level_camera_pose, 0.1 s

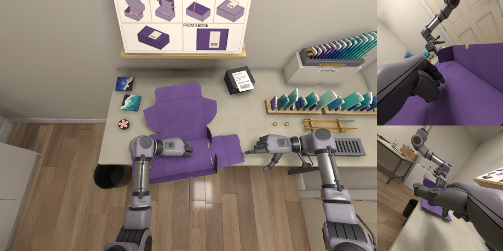R 302 756 168, -50 87 2, -87 -50 3, 11, tips 92 49 88, 26 109 121, 5 41 105, -11 39 65, -27 37 59. L -16 790 165, 42 91 3, -91 42 -5, 11, tips 15 -35 123, 22 -61 125, 5 -61 125, -11 -40 66, -27 -38 60. Base. Head 0 69. Camera 1662, 0 93 36, 100 0 0
R576689292450587502413450503011t500500500i500500500m500500500r500500500l500500500 L496698291542591503409542495011t500500500i500500500m500500500r500500500l500500500 B500500500 E500500

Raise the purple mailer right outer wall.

R574689294450587502413450504042t433466536i497475504m500519520r500500501l500500501 L496701289542591502410542494042t501530503l500500499
